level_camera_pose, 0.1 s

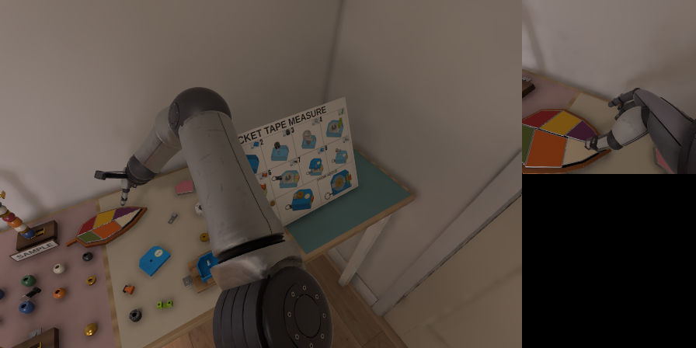R -398 570 480, -46 85 -25, -34 9 94, 45, tips 13 0 105, 12 80 106, 6 37 58, -8 34 53. Base. Head -79 46. Camera 654, 0 72 70, 100 0 0
R401643370454585475466509594045t500500500i500500500m500500500r500500500 B500500500 E500500

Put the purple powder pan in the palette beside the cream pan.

R408631378453585478466505594052t500495500i500504500m500500503r500500501
